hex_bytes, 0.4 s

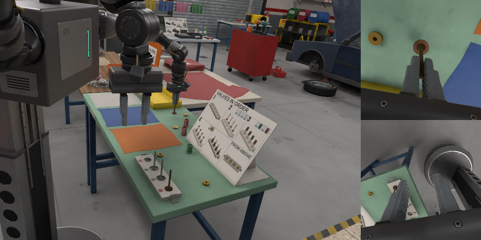R -77 285 613, 0 100 0, -93 0 -36, 36. L 35 596 1568, 0 100 0, -86 0 -50, 6. Base. Camera 697, 4 41 91, 99 -11 0

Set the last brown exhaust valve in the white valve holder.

800800800800800800AC69DB9B96827FB7F688EFFF800800800
